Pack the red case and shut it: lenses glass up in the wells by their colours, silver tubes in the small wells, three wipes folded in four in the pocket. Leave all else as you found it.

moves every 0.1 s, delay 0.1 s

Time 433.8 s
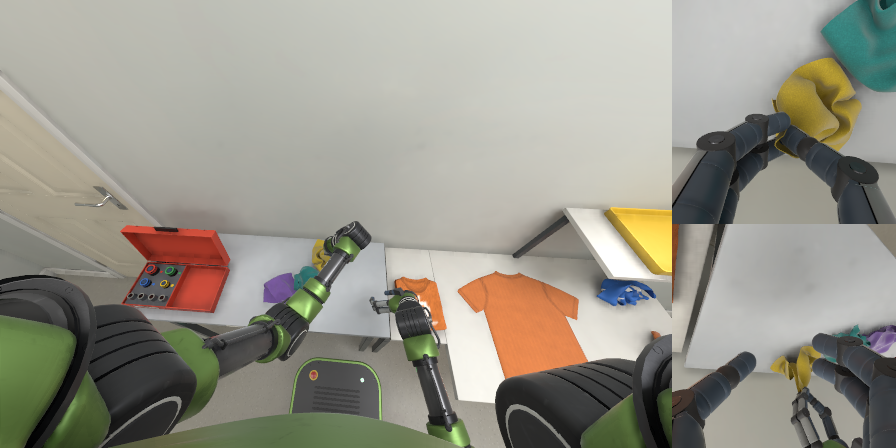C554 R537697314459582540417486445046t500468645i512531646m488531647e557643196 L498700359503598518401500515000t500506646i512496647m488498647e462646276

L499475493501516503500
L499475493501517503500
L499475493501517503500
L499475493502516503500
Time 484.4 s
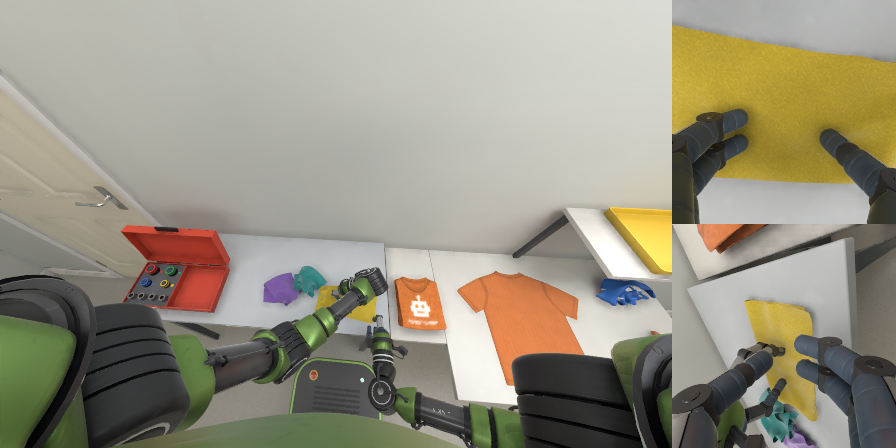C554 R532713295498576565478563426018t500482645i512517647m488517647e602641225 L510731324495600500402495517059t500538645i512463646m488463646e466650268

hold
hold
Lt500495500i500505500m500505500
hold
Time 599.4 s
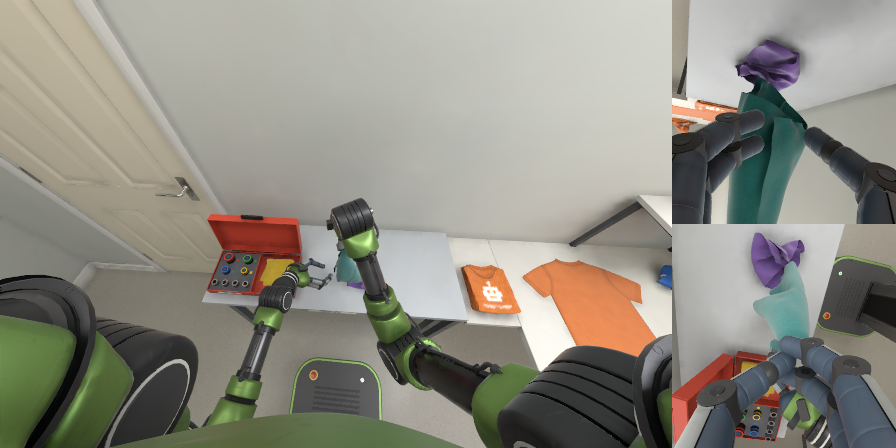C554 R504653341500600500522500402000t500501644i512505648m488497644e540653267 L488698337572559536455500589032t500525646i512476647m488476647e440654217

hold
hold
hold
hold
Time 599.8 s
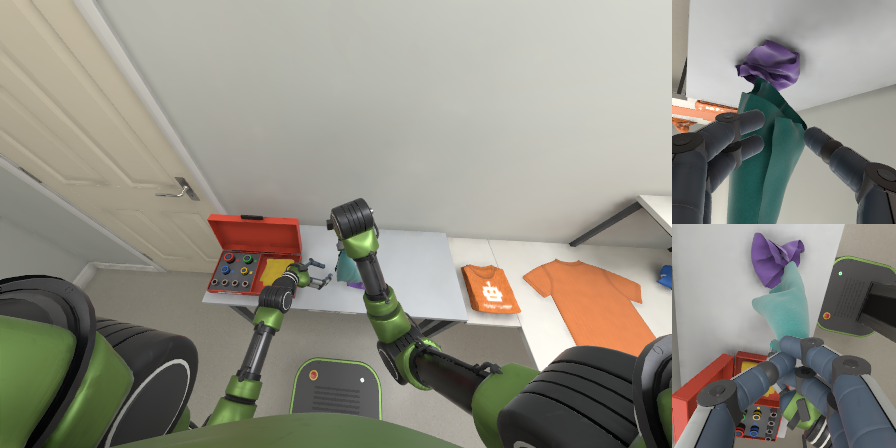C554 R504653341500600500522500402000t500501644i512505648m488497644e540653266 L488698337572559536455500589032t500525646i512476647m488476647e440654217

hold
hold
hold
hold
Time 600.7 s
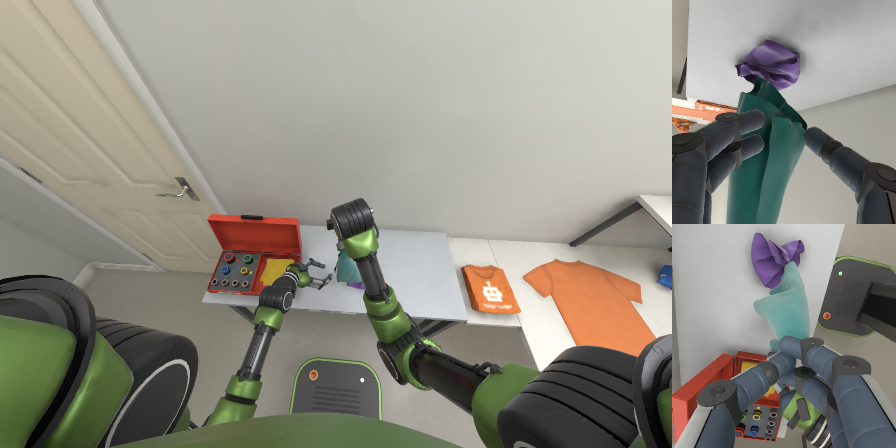C554 R504653341500600500522500402000t500501644i512505648m488497644e540653267 L488698338572559536455500589032t500525646i512476647m488476647e439654217

L512502504
L513502504
L513502503
L513502503
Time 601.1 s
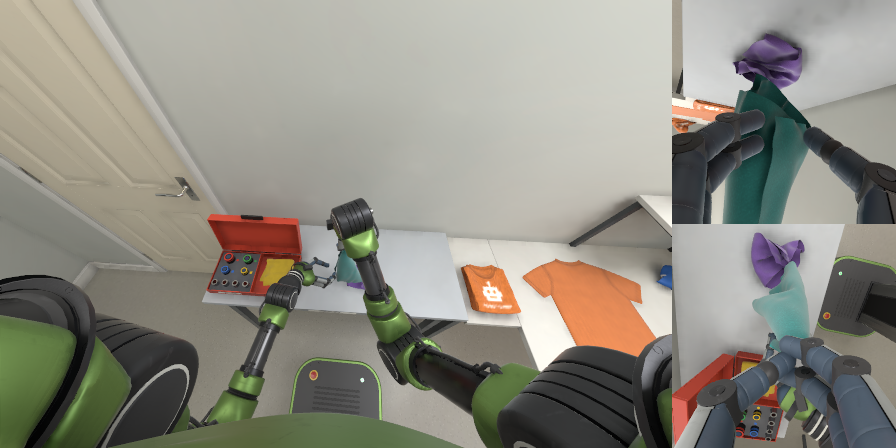C554 R504653341500600500522500402000t500501644i512505648m488497644e540653267 L493699339572559536455500589032t500525646i512476647m488476647e438655221

L513502503
L512501502
L509501501
L505500500
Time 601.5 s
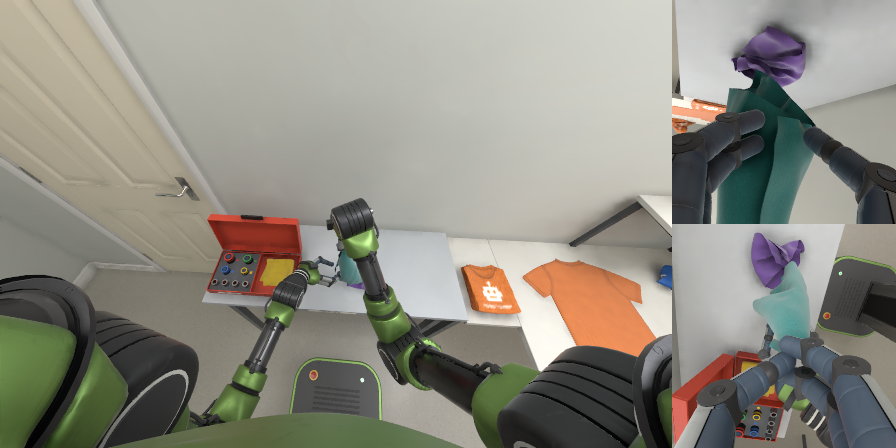C554 R504653341500600500522500402000t500501644i512505648m488497644e540653266 L497699340572559536455500589032t500525646i512476647m488476647e437655223

hold
L501499499
hold
hold
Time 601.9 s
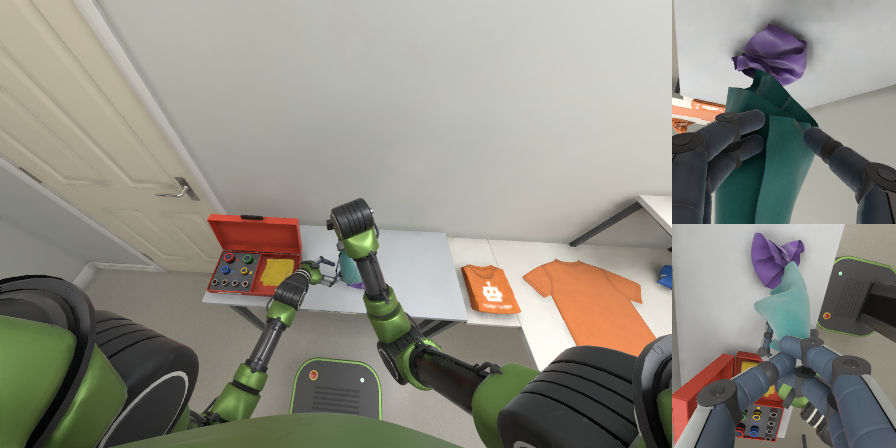C554 R503653341500600500522500402000t500501644i512505648m488497644e540653266 L497699340572559536455500589032t500525646i512476647m488476647e437655223

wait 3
Lt500495500i500505500m500505500
hold
Lt500495500i500505500m500505500
Lt500495500i500505500m500505500
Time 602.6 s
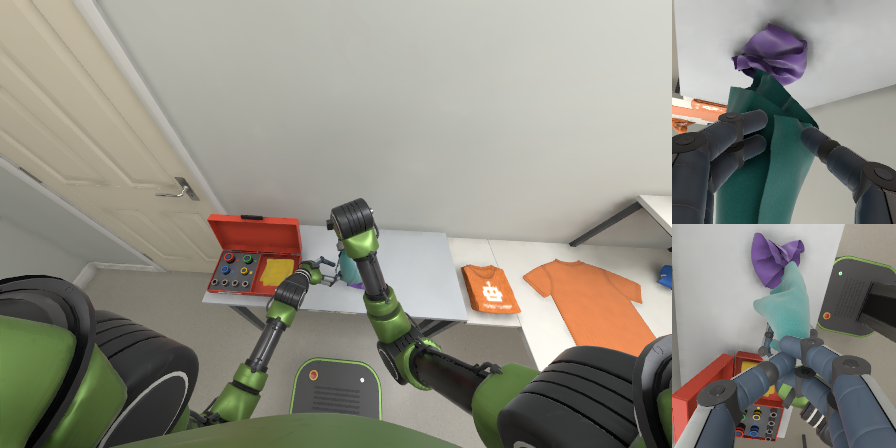C554 R504653341500600500522500402000t500501644i512505648m488497644e540653266 L497699341572559536455500589025t500522646i512479647m488479647e437655224

Lt500495500i500505500m500505500
Lt500495500i500505500m500505500
Lt500495500i500505500m500506500
Lt500495500i500505500m500506500
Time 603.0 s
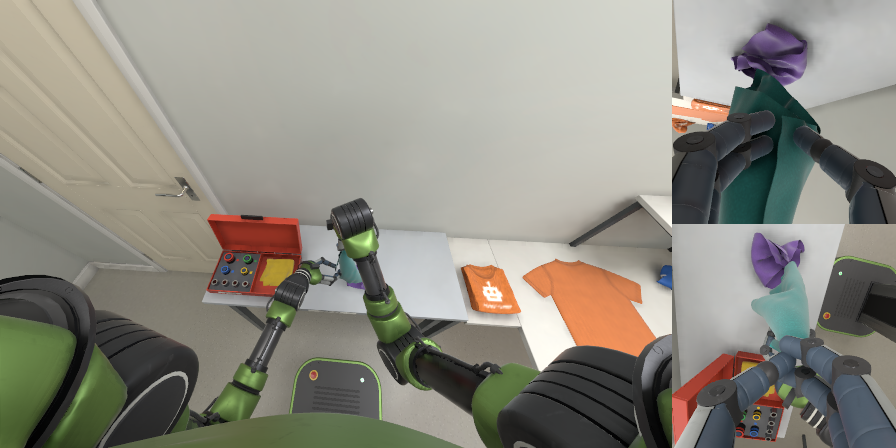C554 R504653341500600500522500402000t500501644i512505648m488497644e540653266 L497699341572559536455500589012t500515646i512485647m488486647e437655223

Lt500495500i500505500m500506500
Lt500495500i500506500m500506500
Lt500495500i500506500m500506500
Lt500495500i500506500m500506500
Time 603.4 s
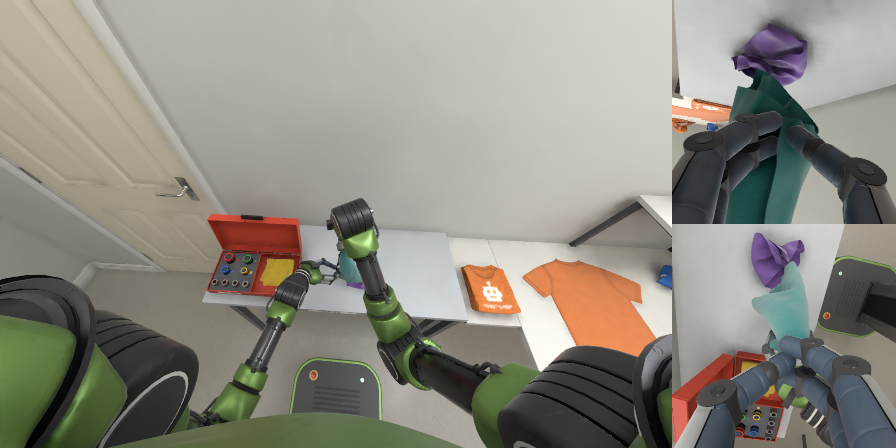C554 R504653341500600500522500402000t500501644i512505648m488497644e540653266 L497699341572559536455500589002t500510646i512490647m488492647e437655223

Lt500495500i500506500m500506500
Lt500494500i500506500
Lt500494497i500505498m500507497
Lt500485492i500511494m500514493
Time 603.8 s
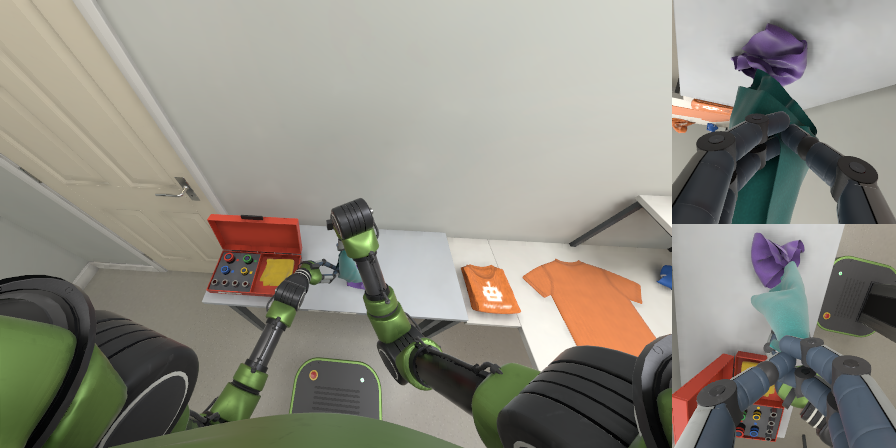C554 R504653341500600500522500402000t500501644i512505648m488497644e540653266 L497699341572559536455500589000t500507647i512496648m488495648e437655223

Lt500477487i500517491m500520490
Lt500477487i500517491m500521490
Lm500520490
hold
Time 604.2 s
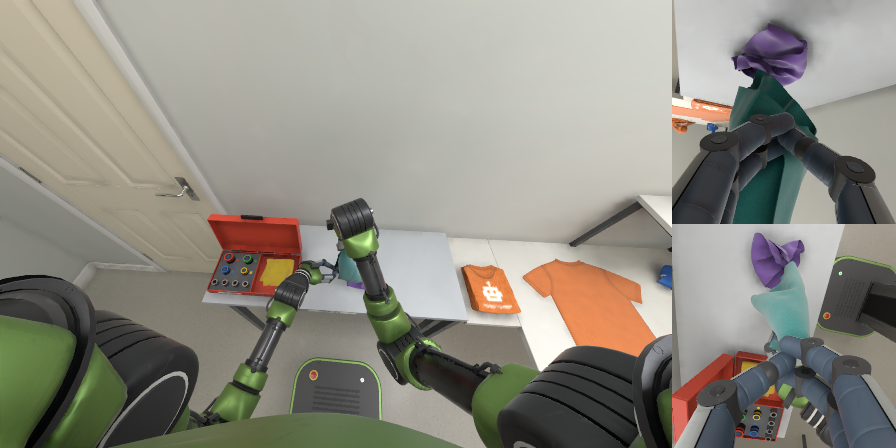C554 R504653341500600500522500402000t500501644i512505648m488497644e540653266 L497699341572559536455500589000t500503645i512500646m488497648e437655223

hold
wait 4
R504500498500501500500 L500498499500501501500
R509501498500503500500 L499496499499501502500
R515502497500504500500 L498493500498502504500
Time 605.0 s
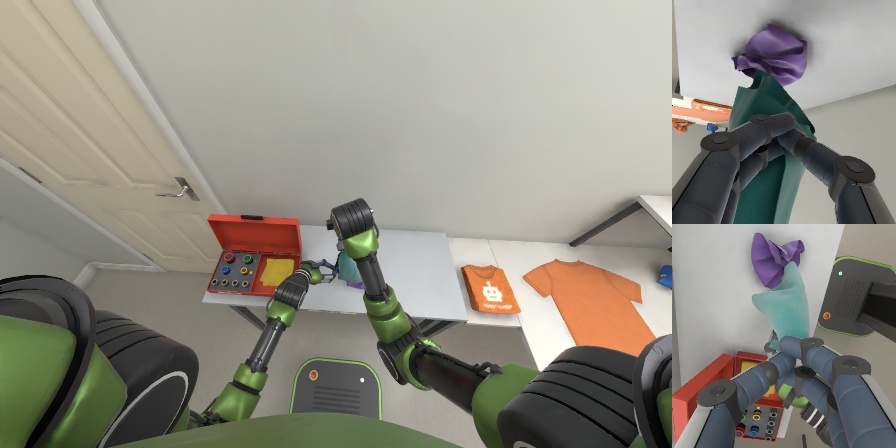C554 R504654341500600500522500402000t500501644i512505648m488497644e540654266 L497699340572559536456500590000t500503645i512500646m488497648e437655224

R520503497500506500500 L497491500498502505500
R525505497500507500500 L496489500497503506500
R528505496500508500500 L497487500497503506500
R529505496500508500500 L498486500497504506500
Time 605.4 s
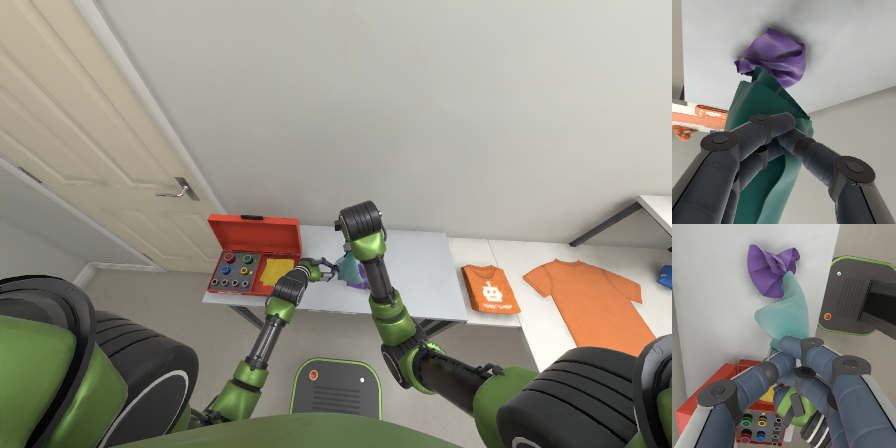C554 R511655340500600500514500401000t500501644i512505648m488497644e544655263 L496696341569565532458500591000t500503645i512500646m488497648e438656225

R529506496500508500500 L499485499497504507500
R529506496500508500500 L501484499496505508500
R529507496500508501500 L503484498495505509500
R529507495500508502500 L505483499495506511500
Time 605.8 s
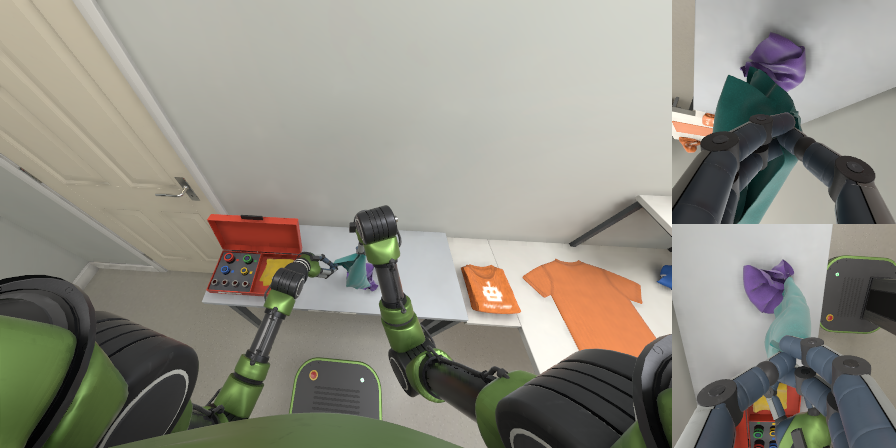C554 R522657339499600500504500400000t500501644i512505648m488497644e548656259 L495691341565572525463501593000t500503645i512500646m488497648e439657229

R529507495500508502500 L506483498495507512500
R528507495500508502500 L508482499495507512500
R528507496500508502500 L509482498495507512500
R528507496500508502500 L510482498495507512500
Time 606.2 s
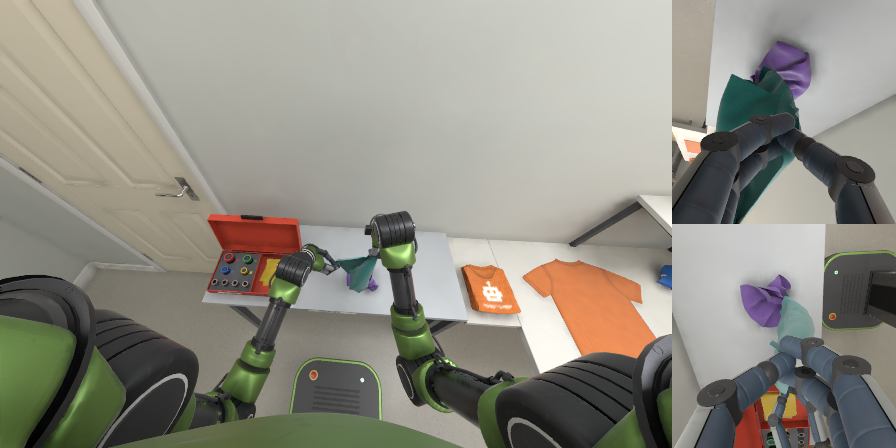C554 R531660338497600500496500400000t500501644i512505648m488497644e550657256 L497686340557581517469502595000t500503645i512500646m488497648e440658235

R528508496500508502500 L511483498496507512500
R528509495500507502500 L512483498496507512500
R528509495500507502500 L513484498496507512500
R528510496500507503500 L515484498497507513500
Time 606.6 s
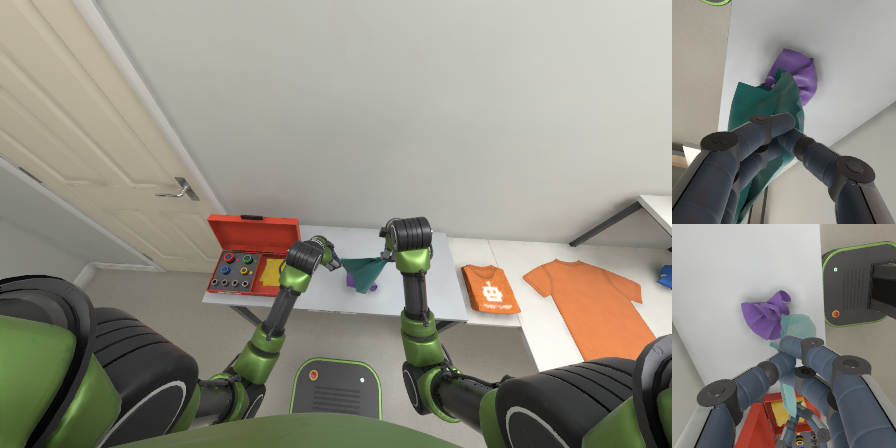C554 R542663337493600500485499401000t500501644i512505648m488497644e554658250 L501680339543590507478503598000t500503645i512500646m488497648e445659247

R527510497500507503500 L517484498498506513500
R527511497500507503500 L518485498499506514500
R526511497500506503500 L519486498499506514500
R524511497500506503500 L517488498499506513500
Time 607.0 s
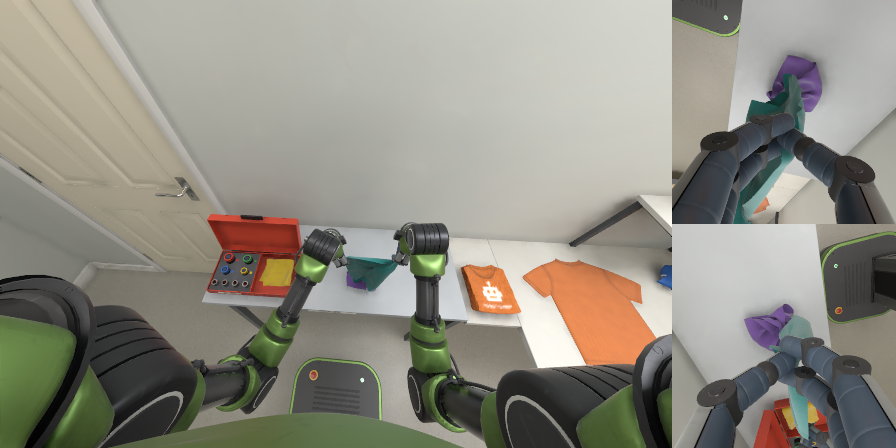C554 R552667336489599500477498403000t500501644i512505648m488497644e555659246 L507675339528596502485503599000t500503645i512500646m488497648e452658257

R520509498500505502500 L515489498499506511500
R515507498500504501500 L511492498499504508500
R510504498500503501500 L507494499500503505500
R505502498 L504496499
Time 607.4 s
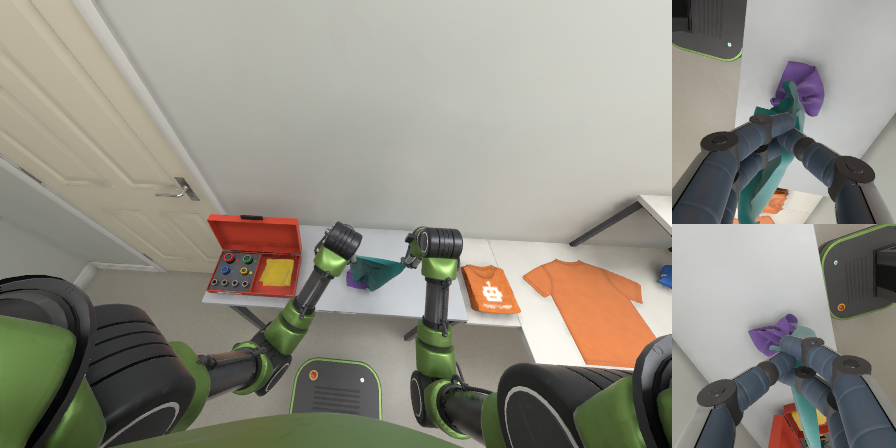C554 R558671336486599501471497404000t500501644i512505648m488497644e555659244 L511671339515599499491502600000t500503645i512500646m488497648e457657262

L501498499500501501500
hold
R500499499
hold
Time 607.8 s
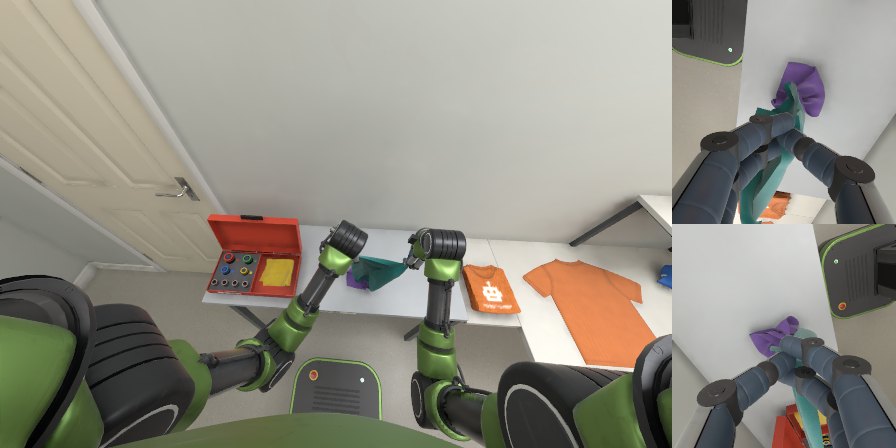C554 R560671336486599501470497405000t500501644i512505648m488497644e555659244 L512671339514599499492502600000t500503645i512500646m488497648e458657263

hold
L499499499
R499499499 L498499499
R498499499 L497499499
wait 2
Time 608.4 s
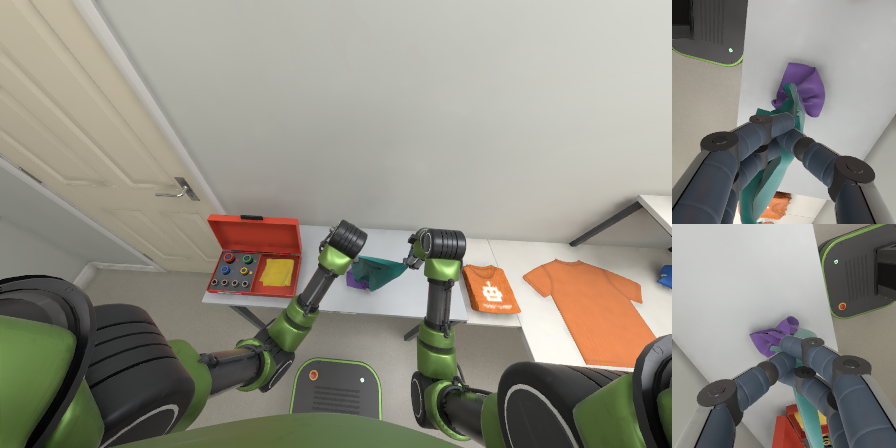C554 R559671336486599501470497405000t500501644i512505648m488497644e555659244 L512671339514599499492502600000t500503645i512500646m488497648e458657263

hold
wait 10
R499503499500501502500 L500498499
R498507499501502505500 L500497499500500501500
R498512499502503508500 L501495499501500502500
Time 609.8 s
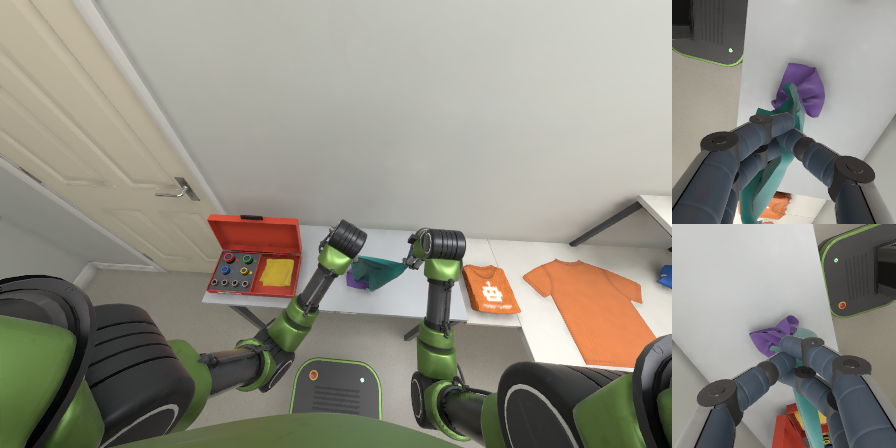C554 R559671336485599501470496405000t500501644i512505648m488497644e555659244 L512671339514599499492502600000t500503645i512500646m488497648e458657263

R497516499504505511500 L501494499501500503500
R496520499505506513500 L502492499
R495522498505507514500i500473484 L502492499500500503500
R494523498505507515500 L502492498500500503500
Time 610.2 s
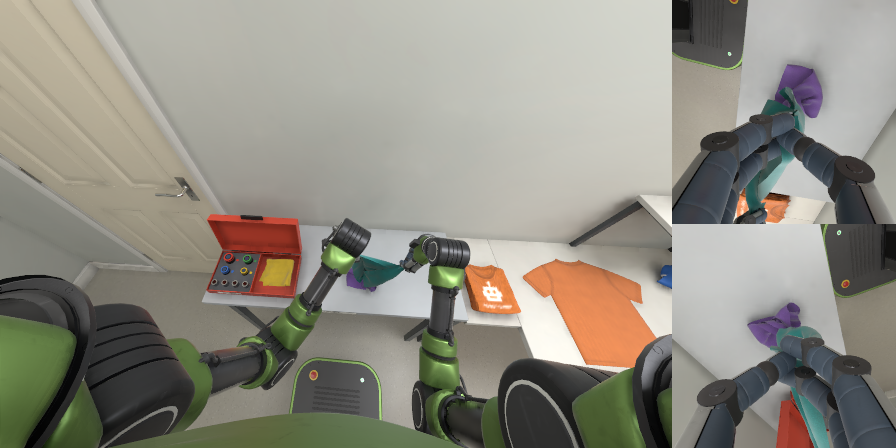C554 R558678336471596507465496406000t500501643i512506648m488497644e555659239 L512668339511599500492501600000t500503645i512500646m488497648e459656264

R493523499505507515500 L502492499500500503500
R491523499507508514500 L502492499
R488523499508509512500 L501492499500500502500
R485524498509510511500 L501492499
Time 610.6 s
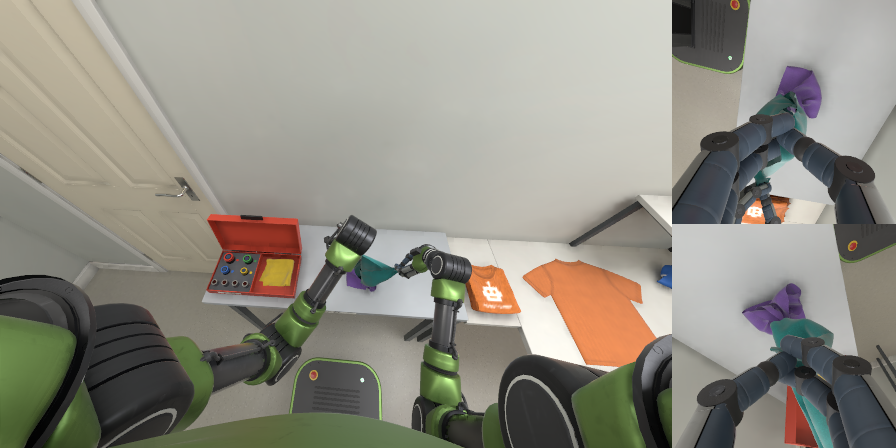C554 R555686336456588516457495410000t500501643i512506648m488497644e553658231 L513666339507600499492501600000t500503645i512500646m488497648e461655266

R483523498510510510500 L501492498
R482523498510511510500 L501493498
R482521498510511510500 L501494499
R482521498510511510500 L501494500
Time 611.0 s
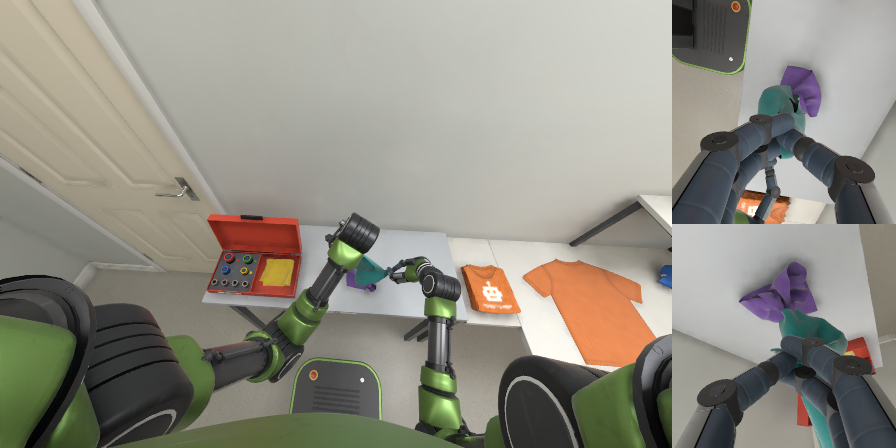C554 R548695337447578534445499417000t500502643i512506648m488497644e551656218 L514663339506600500492501600000t500503645i512500646m488497648e463655268

R481519498510510510500 L501494499
R480517497510509511500 L500495499
R480515497510508512500 L500495499
R482513496510506512500
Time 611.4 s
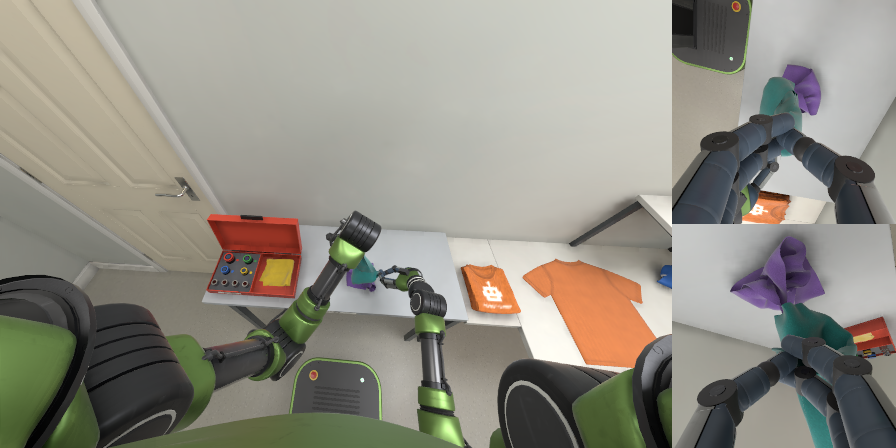C554 R541701337442565549436501423000t500502643i512507649m488497644e551654210 L514662339506600499492501600000t500503645i512500646m488496648e464654269

R485511496508505510500 L499496499
R488508497506504507500 L499496499
R491505498504503505500
hold
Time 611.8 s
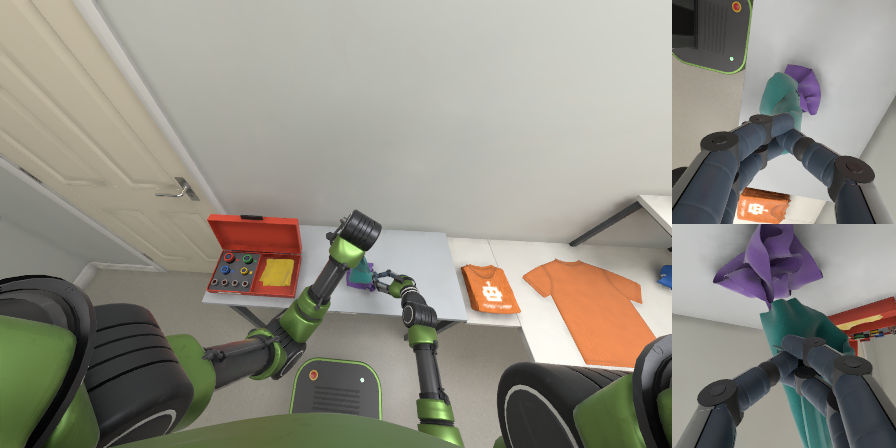C554 R536704336439554557432500427000t500502643i512507649m488497644e553653207 L514661339506600499492501600000t500502645i512500646m488496648e464654269

R498502499
R499501499500500500500
hold
hold
hold
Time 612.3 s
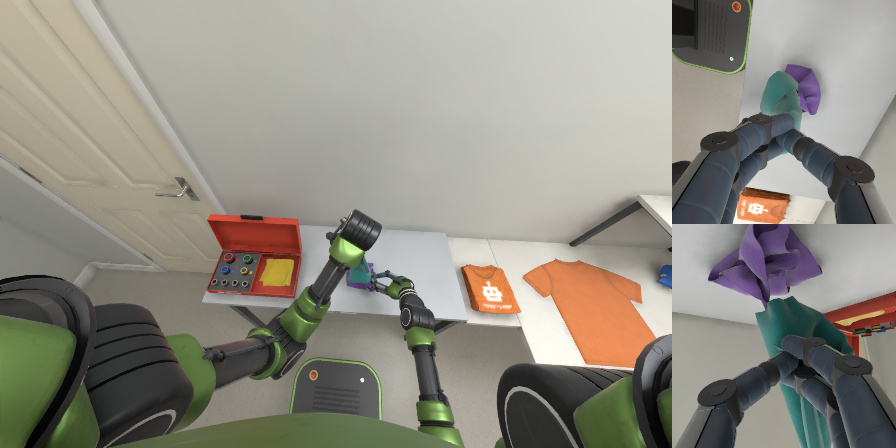C554 R536704336438553558431500427000t500503643i512507649m488497644e553653207 L514661339506600499492501600000t500502645i512500646m488496648e464654269

hold
Rt500523484i500472484m500483490
Rt500512491i500483490m500493495
Rt500490500i500503497m500512501
Rt500480502i500513497m500523502
Rt500473504i500516498m500520503
Rt500471505i500515499m500525505
Rt500487502i500508501m500513502
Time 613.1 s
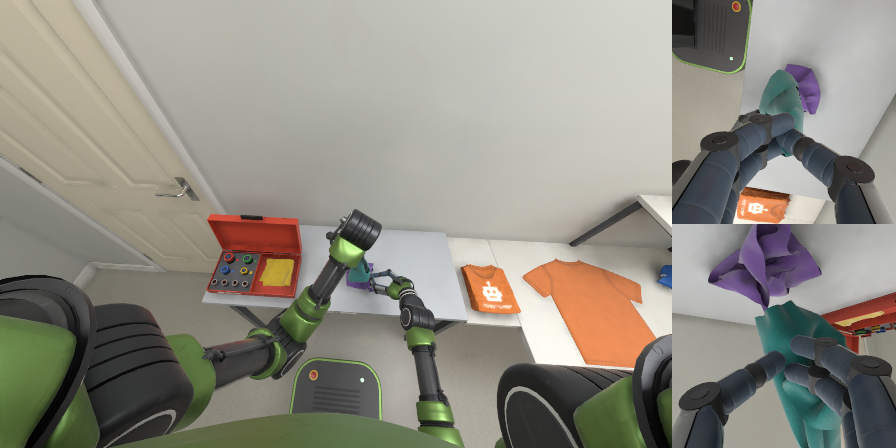C554 R536705336438553558431499427018t500482645i512519646m488515646e553653207 L514661339506600500492501600000t500502645i512500646m488496648e465654269

Rt500497501m500506501
Rt500502500
Ri500499500
hold
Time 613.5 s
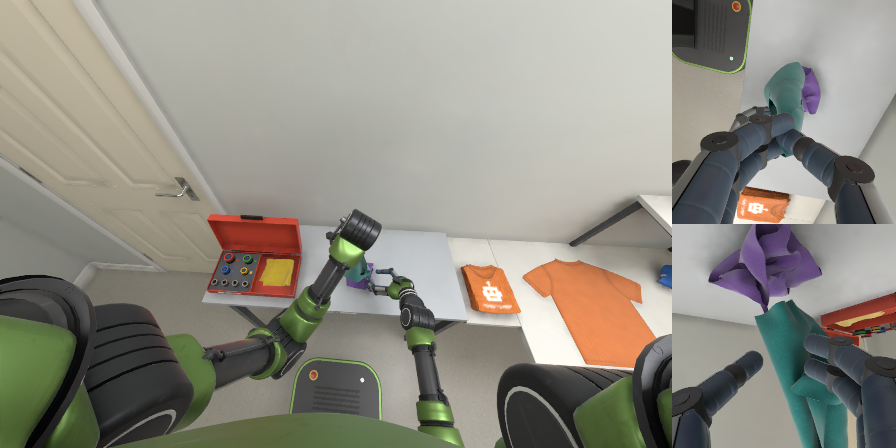C554 R536705336438553558431500427033t500475646i512525647m488524647e553653207 L514661339506600500492501600000t500502645i512500646m488496648e465654269

hold
hold
hold
hold
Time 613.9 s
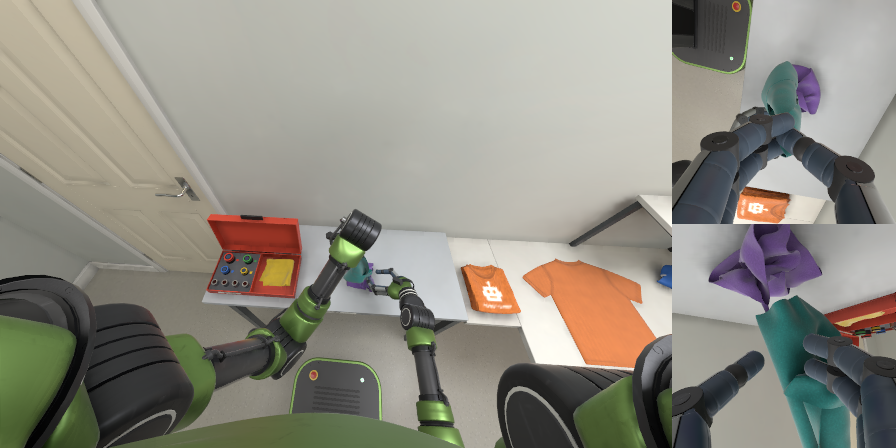C554 R536705336438553558431500427032t500475646i512524647m488524647e553653207 L514661339506600499492501600000t500502645i512500646m488496648e464654269

hold
hold
R503499495
R508499491
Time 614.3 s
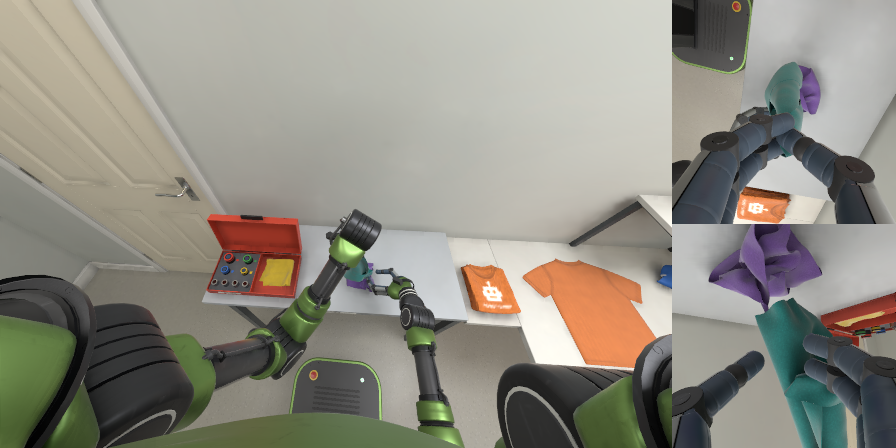C554 R536705336438553558431500427032t500475646i512524647m488524647e553653207 L514661339506600499492501600000t500502645i512500646m488496648e464654269

R513499487
R515498485
R517497483
R517497483
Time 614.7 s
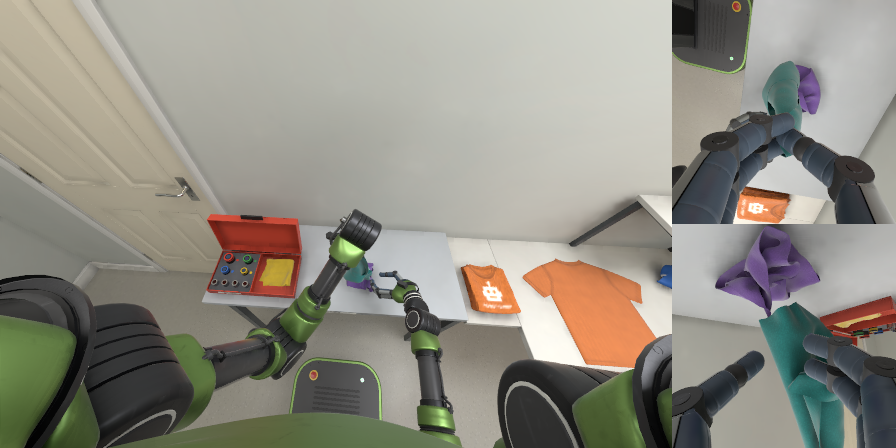C554 R541704332438553558431499427032t500475646i512524647m488524647e548652204 L514661339506600499492501600000t500502645i512500646m488496648e464654269

R514498485
R510498488
R506498493
hold
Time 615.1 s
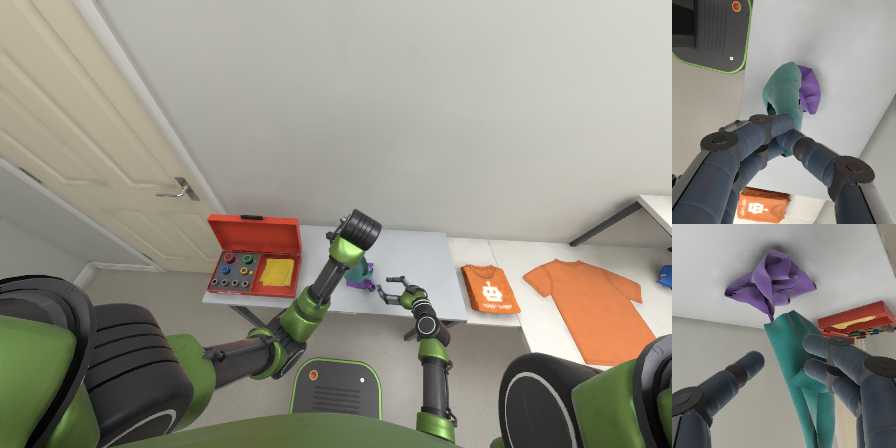C554 R546704327438553558431500427032t500475646i512524647m488524647e543650202 L514661339506600499492501600000t500502645i512500646m488496648e465654269

hold
hold
hold
hold
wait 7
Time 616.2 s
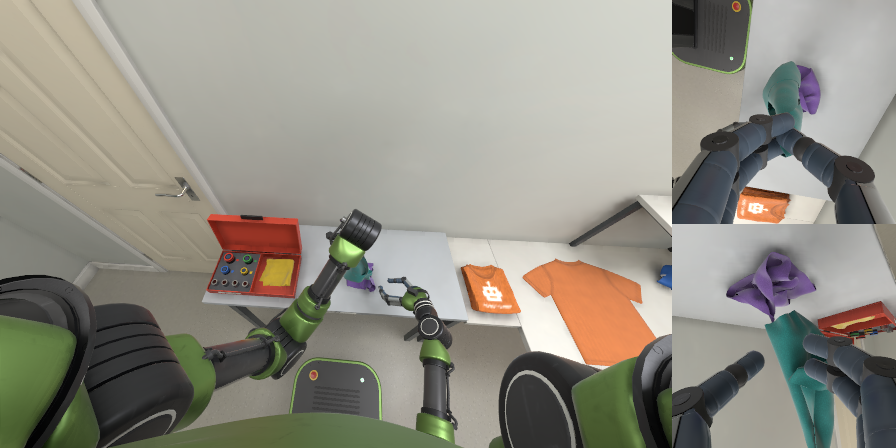C554 R546704327438553558431500427032t500475646i512524647m488524647e543650202 L514661339506600499492501600000t500502645i512500646m488496648e465654269

hold
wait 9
R497496499499498499500
R495492499498496497500
R493487499496494494500
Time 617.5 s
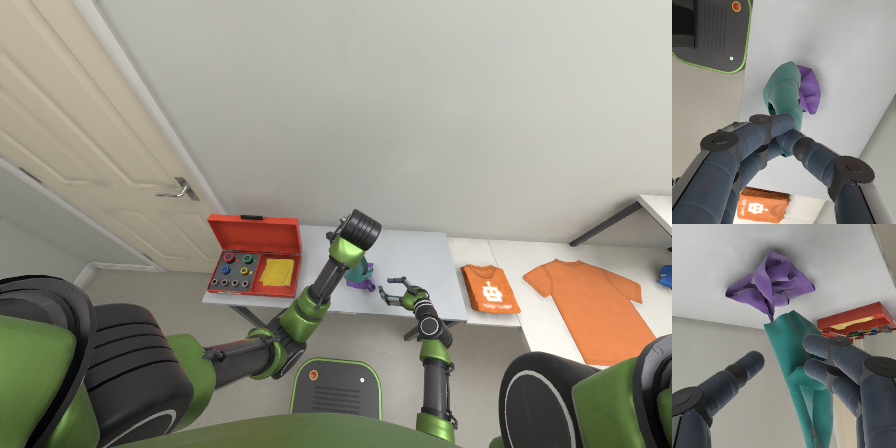C554 R545703327438555556433500426032t500475646i512524647m488524647e544651202 L514661339506600499492501600000t500502645i512500646m488496648e465654269

R491483499494492492500
R489480499492491491500
R487478499491490490500
R485479500490489490500
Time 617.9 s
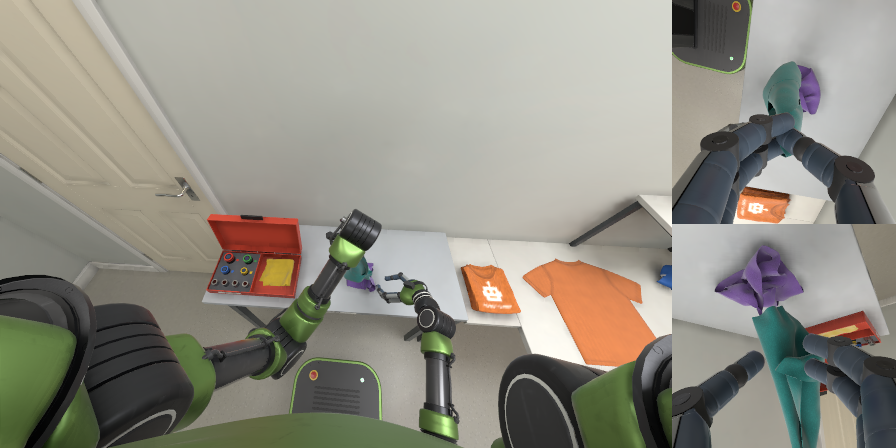C554 R542697326439564546440500420032t500475646i512524647m488524647e546651203 L514661339506600499492501600000t500502645i512500646m488496648e465654269

R484480501491490491500
R480483503494493494500
R477486504
R476489505
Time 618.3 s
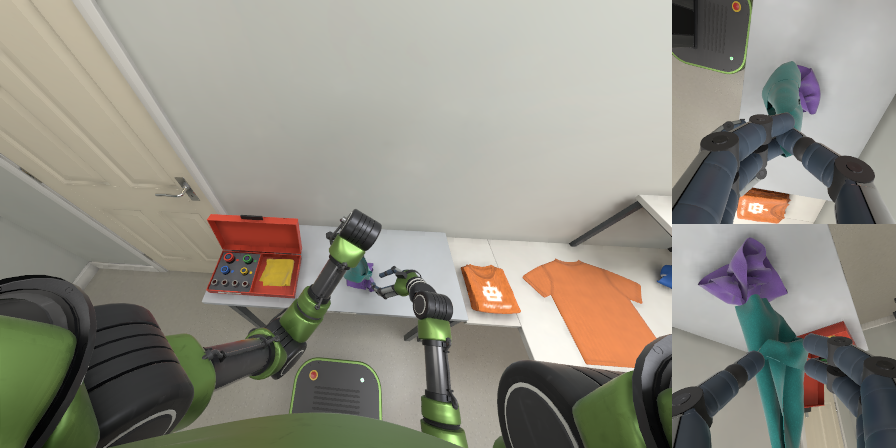C554 R535691327441574533449498414032t500475646i512524647m488524647e553653207 L514661339506600499492501600000t500502645i512500646m488496648e464654269

R477492504
R482495503
R487497502
R493498502
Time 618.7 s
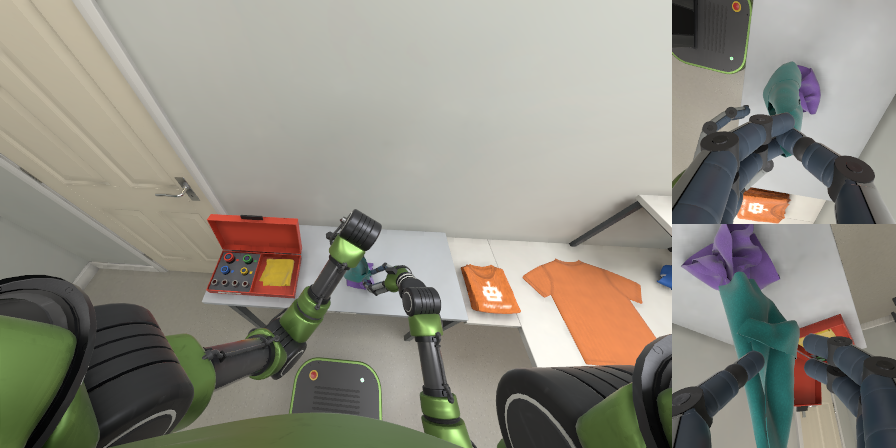C554 R529688329441574533449497414032t500475646i512524647m488524647e556654209 L514661339506600500492501600000t500502645i512500646m488496648e464654269

hold
hold
hold
R497501500
R494502503
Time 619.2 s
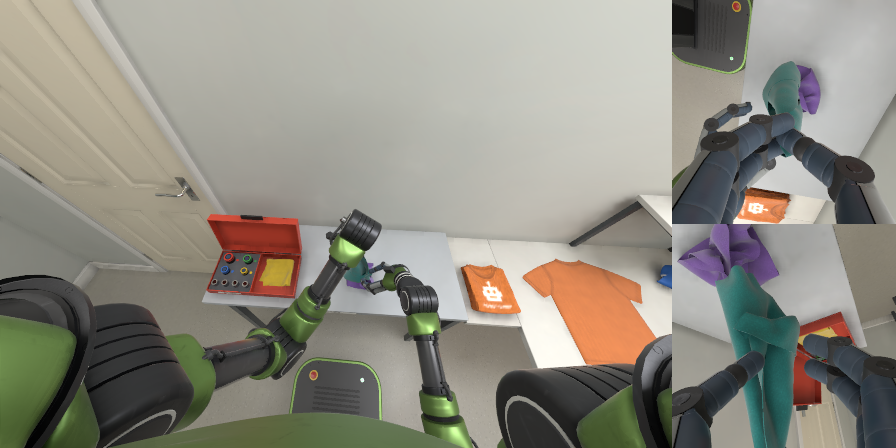C554 R528688329441574533449497414032t500475646i512524647m488524647e557654210 L514661339506600499492501600000t500502645i512500646m488496648e464654269

R492504506
R490506507
R491509505
R493512502
